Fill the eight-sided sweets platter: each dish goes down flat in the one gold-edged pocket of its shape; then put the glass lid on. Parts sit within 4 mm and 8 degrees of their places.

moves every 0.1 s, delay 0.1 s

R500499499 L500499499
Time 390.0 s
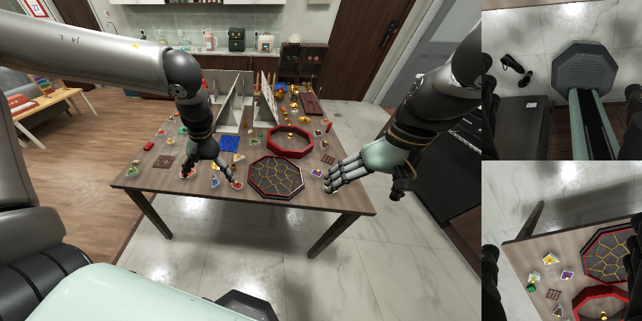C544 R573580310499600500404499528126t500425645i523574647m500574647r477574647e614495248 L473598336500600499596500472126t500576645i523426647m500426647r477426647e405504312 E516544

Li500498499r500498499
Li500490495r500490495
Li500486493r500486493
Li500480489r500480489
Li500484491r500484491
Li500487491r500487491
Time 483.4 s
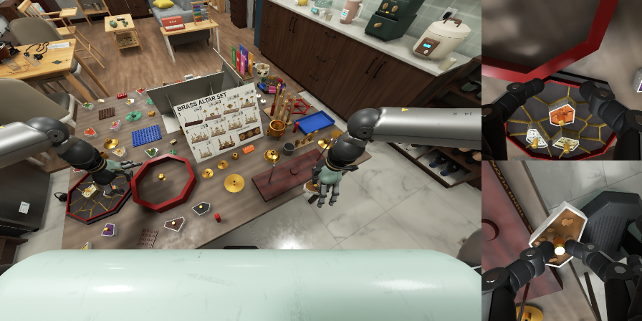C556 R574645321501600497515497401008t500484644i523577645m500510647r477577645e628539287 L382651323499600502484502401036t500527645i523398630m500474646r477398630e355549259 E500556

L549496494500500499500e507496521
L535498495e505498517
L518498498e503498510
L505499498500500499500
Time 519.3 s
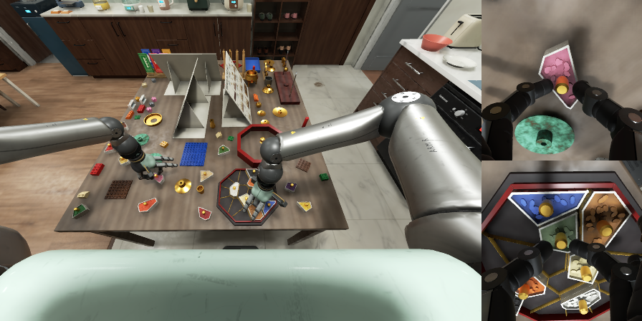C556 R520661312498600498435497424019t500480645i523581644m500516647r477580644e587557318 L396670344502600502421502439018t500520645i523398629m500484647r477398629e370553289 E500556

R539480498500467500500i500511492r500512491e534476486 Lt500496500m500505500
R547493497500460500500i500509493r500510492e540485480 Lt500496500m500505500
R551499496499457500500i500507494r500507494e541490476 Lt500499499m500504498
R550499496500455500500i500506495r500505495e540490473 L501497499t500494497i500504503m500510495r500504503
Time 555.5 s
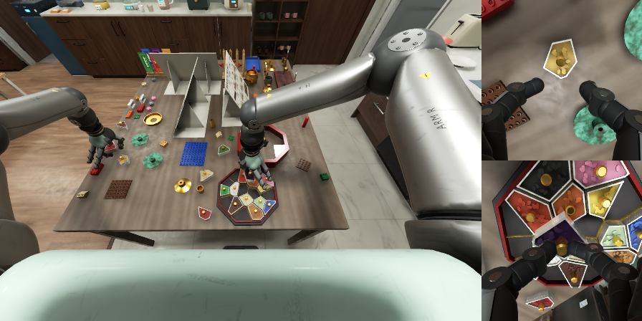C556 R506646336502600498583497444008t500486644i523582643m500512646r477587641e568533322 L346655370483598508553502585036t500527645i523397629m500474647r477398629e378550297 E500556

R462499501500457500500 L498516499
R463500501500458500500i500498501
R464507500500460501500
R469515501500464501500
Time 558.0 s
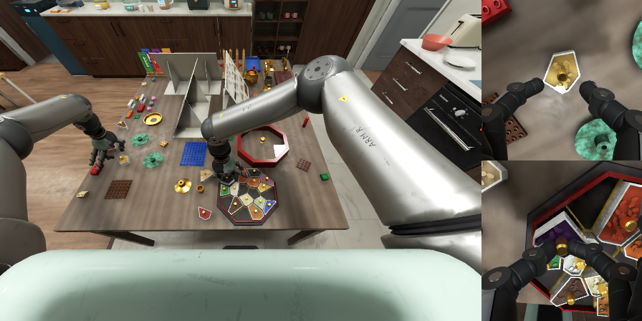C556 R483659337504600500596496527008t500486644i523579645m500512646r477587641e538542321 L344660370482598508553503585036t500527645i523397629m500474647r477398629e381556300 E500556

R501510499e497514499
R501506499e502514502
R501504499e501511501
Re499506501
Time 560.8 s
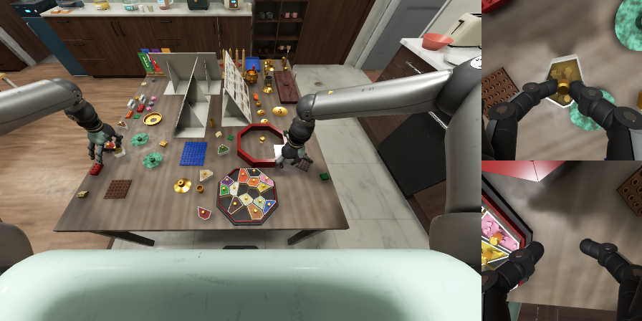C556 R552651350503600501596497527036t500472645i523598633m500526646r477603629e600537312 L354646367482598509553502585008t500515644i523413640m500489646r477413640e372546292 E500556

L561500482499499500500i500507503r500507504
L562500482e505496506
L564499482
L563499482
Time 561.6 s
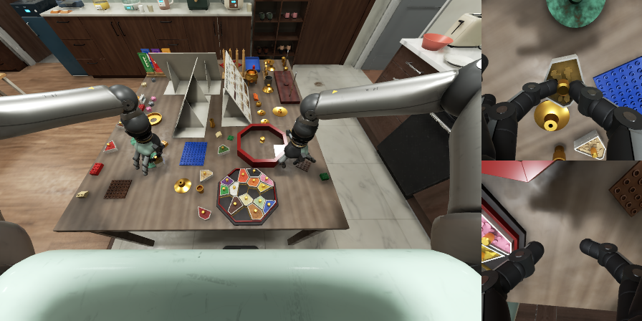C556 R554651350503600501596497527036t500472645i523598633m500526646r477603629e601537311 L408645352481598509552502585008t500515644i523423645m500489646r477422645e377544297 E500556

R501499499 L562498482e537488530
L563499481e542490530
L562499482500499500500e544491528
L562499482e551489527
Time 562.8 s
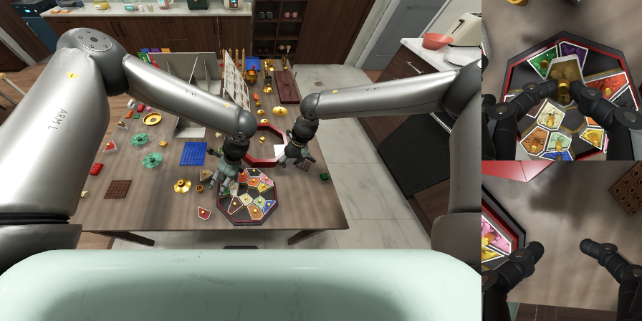C556 R554651350502600501596498527036t500472645i523598633m500526646r477603629e600537311 L488645329481598509551502586008t500515644i523423645m500489646r477422645e441533322 E500556

L554510483e557510491
L545520486e543523493
L526528492e527531496
L507527498e511525499
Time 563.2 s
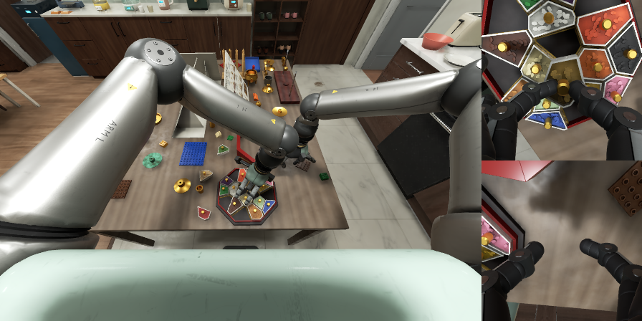C556 R553651350502600501596498527036t500472645i523598633m500526646r477603629e600537311 L511650323481598508550502586008t500515644i523423645m500489646r477422645e465537319 E500556

L498517499e503514500
L498505499e499506501
hold
hold
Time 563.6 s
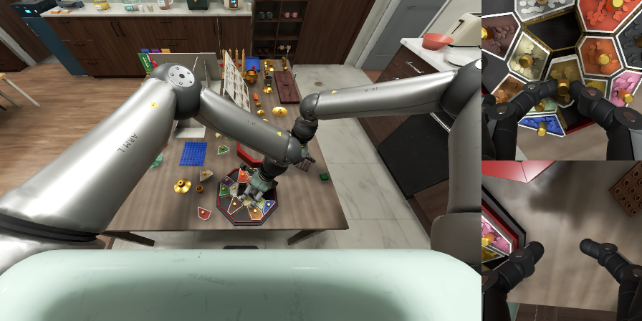C556 R553651350502600501596497527036t500472645i523598633m500526646r477603629e600537311 L514658322482598508551502586008t500515644i523423645m500489646r477422645e468544319 E500556

hold
hold
L498499500
R497498500 L496500500
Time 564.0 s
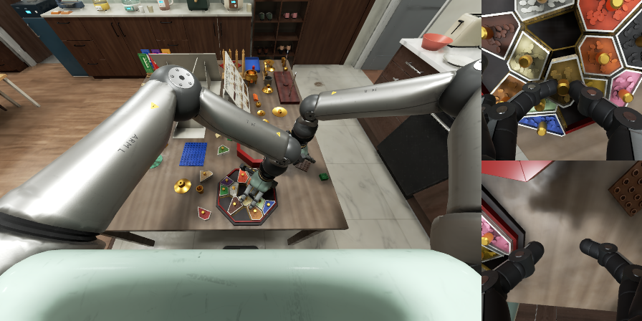C556 R553652350502600501596498527036t500472645i523598633m500526646r477603629e600537311 L514659322482598509551502586008t500515644i523423645m500489646r477422645e467545319 E500556

hold
R498499499
hold
hold
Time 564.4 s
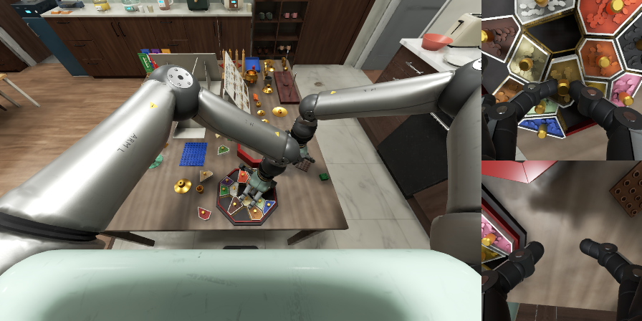C556 R553651350502600501596497527036t500472645i523598633m500526646r477603629e600537312 L513659322482598509551502586008t500515644i523423645m500489646r477422645e467545319 E500556

Lt500489495i500496498m500516493r500496498
Li500493496r500493496
Li500493496r500493496
Li500493496r500493496
Li500493496r500493496
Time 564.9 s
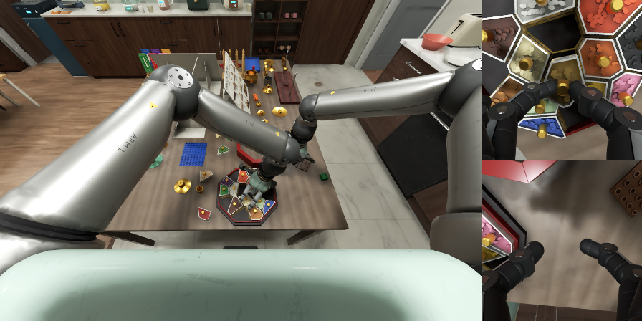C556 R553651350502600501596498527036t500472645i523598633m500526646r477603629e600537312 L513659322482598509551502586008t500515644i523418642m500489646r477417643e467545319 E500556

Li500493496r500493496
Li500493496r500493495
Lt500490496i500493495r500493495
hold
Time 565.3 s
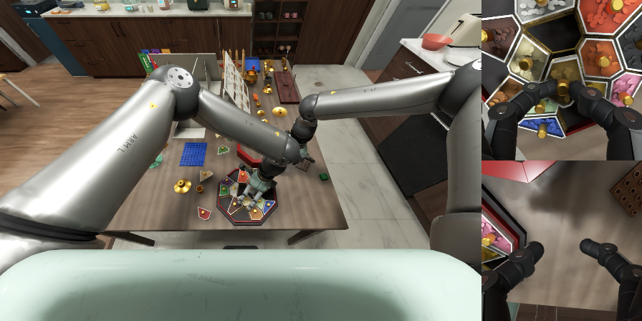C556 R553651350502600501596498527036t500472645i523598633m500526646r477603629e600537312 L513659322482598509551502586008t500515644i523409637m500489646r477408637e467545319 E500556

hold
L499502500498501501500
L498505500497502502500
L498508500
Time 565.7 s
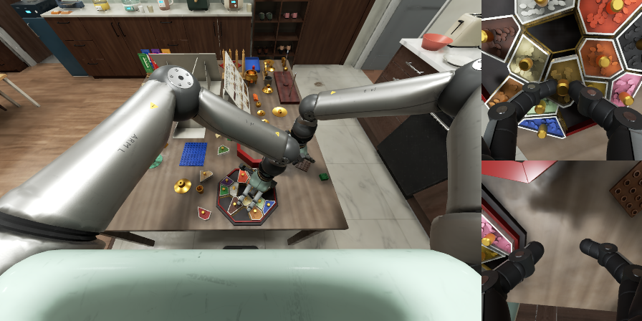C556 R553651350502600501596497527036t500472645i523598633m500526646r477603629e600537312 L513659322481598508551503586008t500515644i523405634m500489646r477404635e467545319 E500556

L499511500
L499511499
L499510498
L499507499
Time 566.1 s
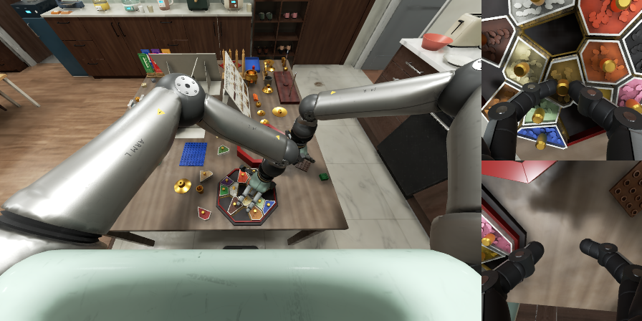C556 R553651350502600501596498527036t500472645i523598633m500526646r477603629e600537312 L513664322480598506552505585008t500515644i523405634m500489646r477404634e469549319 E500556

L499504499
hold
L499500499
hold
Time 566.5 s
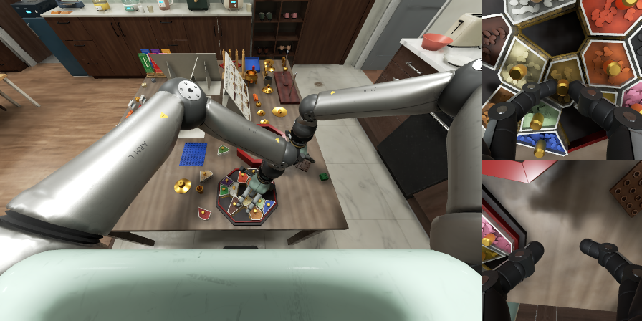C556 R553651350502600501596498527036t500472645i523598633m500526646r477603629e600537312 L513667322480598506552505585008t500515644i523405634m500489646r477404634e469550318 E500556

hold
L500500499t500492497i500498499m500512495r500495496
Lt500497499i500499500m500504498r500498499
L499500499t500501500i500501500m500499500r500501501
Li500501501r500503502
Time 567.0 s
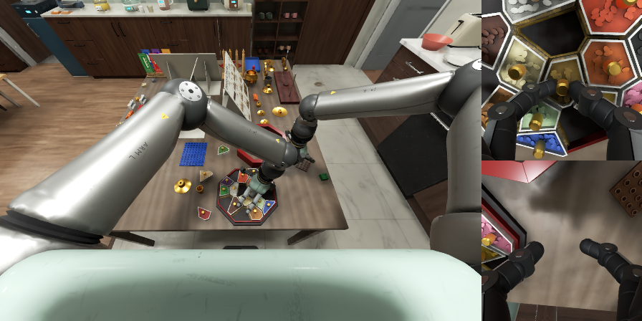C556 R553651350502600501596498527036t500472645i523598633m500526646r477603629e600537312 L513667322480598506552505585010t500515644i523403633m500488647r477401632e469551318 E500556

Lt500501500
L499497499t500501500m500499500
L499488499t500503500m500497500
L497476500t500508500i500498499m500491500r500498498
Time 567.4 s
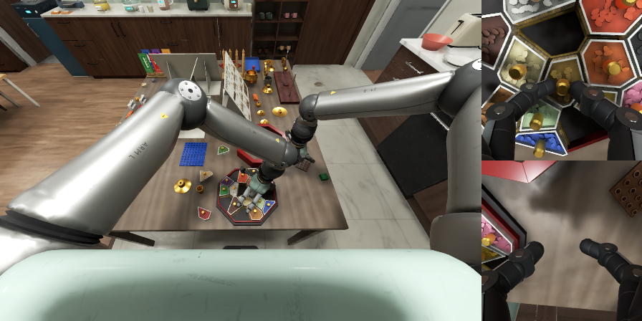C556 R553652350502600501596498527036t500472645i523598633m500526646r477603629e600537312 L513666322480598506552505585013t500517644i523404634m500487647r477404635e469550318 E500556

L486466506499500498500t500512500i500496497m500488499r500496497
L471463514499500497500i500495496m500490500r500495496
L454475523498500496500t500506500i500496497
L443490529497500494500i500497497r500497497
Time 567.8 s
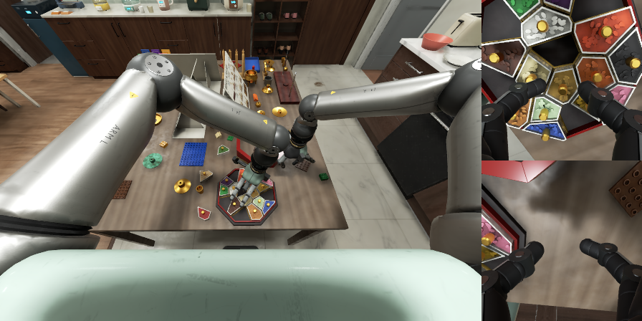C556 R553651350502600501596498527036t500472645i523598633m500526646r477603629e599537312 L504653327483598505553504585033t500527644i523400631m500476646r477400631e459541321 E500556

L440497531497500494500i500498498e435489502
L440497530497500494500m500499500r500498499
L440496530497500494500i500499500
L442497530498500494500
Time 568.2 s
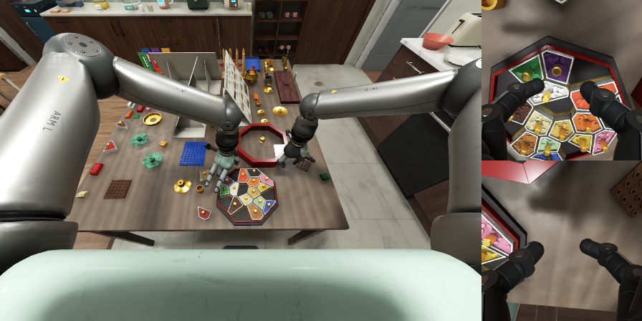C556 R553650350502600501596497527036t500472645i523598633m500526646r477603629e600537311 L480650340492600501553504585036t500528644i523398629m500474647r477397629e432534322 E500556

L451498525498500495500
L465498517499500496500
L482499509
L495499502
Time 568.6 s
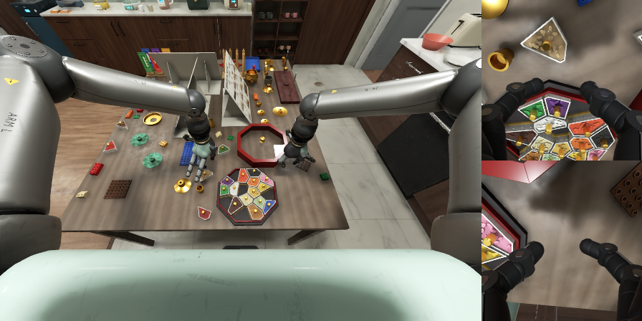C556 R553650350502600501596497527036t500472645i523598633m500526646r477603629e601537311 L461650350499600498553502585036t500528644i523398629m500474647r477397629e412534318 E500556

hold
hold
hold
hold
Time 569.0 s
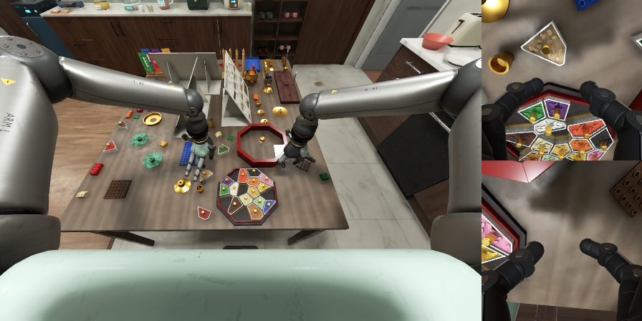C556 R553651350502600501596497527036t500472645i523598633m500526646r477603629e600537311 L461650351499600498553502585036t500528644i523398630m500474647r477397629e411534318 E500556

hold
hold
L501500498
hold
L500499499
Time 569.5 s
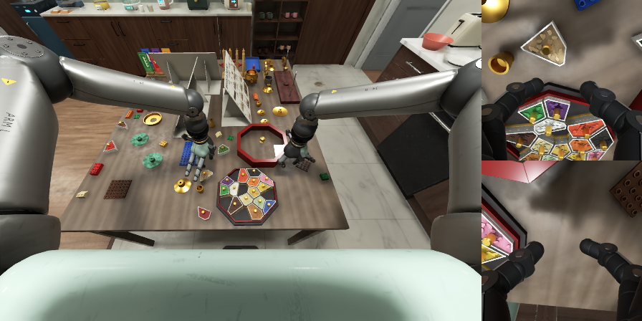C556 R553650350502600501596497527036t500472645i523598633m500526646r477603629e600537311 L461650350499600498553502585036t500528644i523398630m500474647r477397629e411534318 E500556

hold
B500503498
B500511491
B501522481
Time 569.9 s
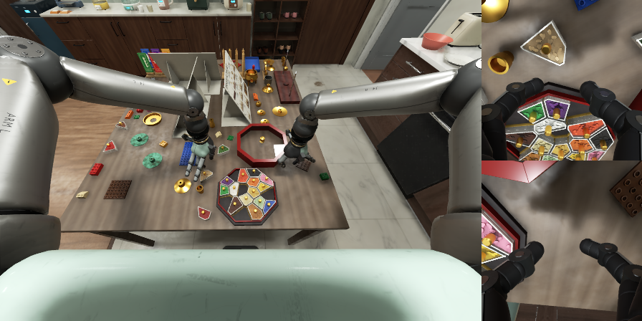C556 R553651350502600501596498527036t500472645i523598633m500526646r477603629e600537312 L461650350499600498553502585036t500528644i523398630m500474647r477397629e411534317 E500556

B502534471
B504544462
B504553455
B505559450
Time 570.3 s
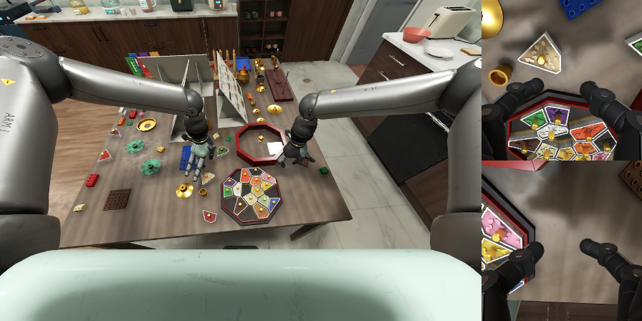C556 R553650350502600501596498527036t500472645i523598633m500526646r477603629e600537313 L460650351499600499553502585036t500528644i523398630m500474647r477397629e411534316 E500556

B506563446
B506564444
B506565444
B506562446
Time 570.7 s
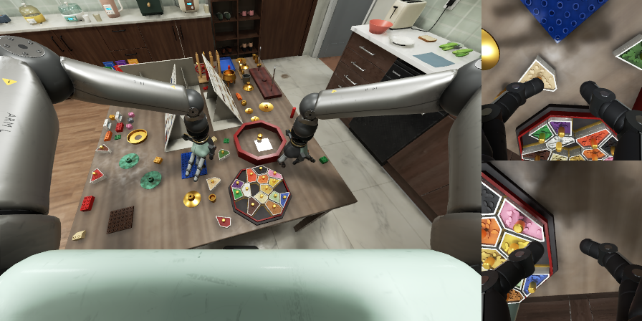C556 R553650350502600501596497527036t500472645i523598633m500526646r477603629e602537314 L461650351499600498553502585036t500528644i523398630m500474647r477397629e413534316 E500556

B505558450
B504551456
B503542463
B502532471
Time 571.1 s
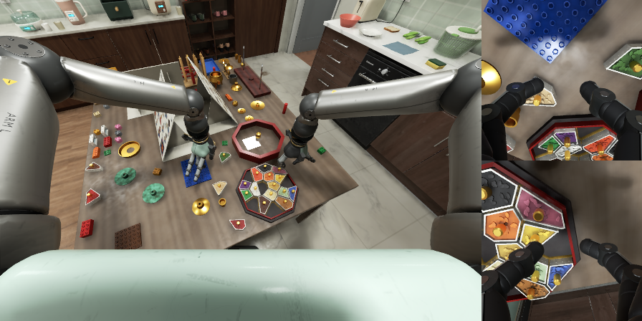C556 R554650350503600501596497527036t500472645i523598633m500526646r477603629e602537313 L462650351499600498553502585036t500528644i523398630m500474647r477397629e413534317 E500556

B501522481
B501510491
hold
hold
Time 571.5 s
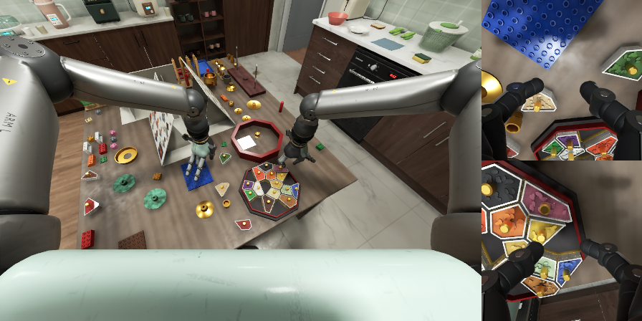C556 R554650350503600501596497527036t500472645i523598633m500526646r477603629e602537311 L462650351499600498553502585036t500528644i523398630m500474647r477397629e412534318 E500556

hold
hold
hold
hold
